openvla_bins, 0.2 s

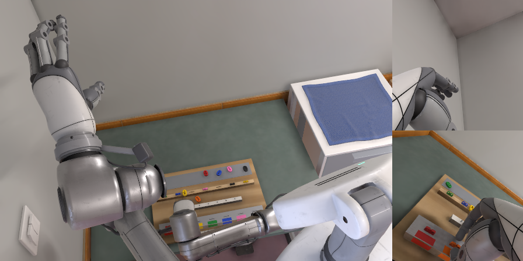R -43 316 1310, 8 65 76, -10 -75 65, 5, tips 17 36 122, 18 67 123, 7 48 77, -11 43 70. L -185 -117 622, -3 -64 77, 44 68 58, 104, tips 9 10 133, 25 -112 135, 6 -113 135, -11 -113 131. Base. Camera 1235, -8 -65 -76

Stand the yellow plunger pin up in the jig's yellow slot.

129 124 125 128 128 128 12 128 128 128 128 128 128 128 128 128 128 128 129 128 128 128 128 128 128 255 128 128 128 128 128 128 128 128 128 128 128 128 128 128 128
